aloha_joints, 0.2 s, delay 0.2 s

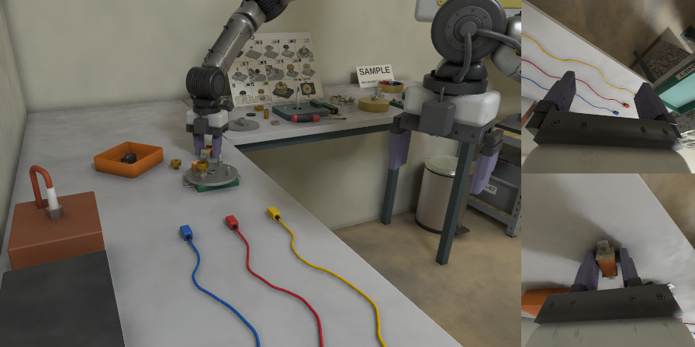R joints -11 74 -25 97 66 -57 -9, 309 -544 17, 0 0 -100, -43 90 0, 35. L joints 47 22 -60 109 54 -110 70, 444 67 190, 0 0 -100, 0 100 0, 94. Torso joints 440. Base. Camera 958 225 396, -68 -61 -41, -67 74 1
[0.820, 0.385, -1.041, 1.908, 0.946, -1.927, 1.217, 1.00, -0.196, 1.289, -0.444, 1.690, 1.150, -0.995, -0.166, 0.38, 0.440, 0.000, 0.000, 0.000]

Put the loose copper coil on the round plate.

[0.820, 0.385, -1.041, 1.908, 0.946, -1.927, 1.217, 1.00, -0.196, 1.290, -0.444, 1.690, 1.151, -0.994, -0.166, 0.00, 0.440, 0.000, 0.000, 0.000]
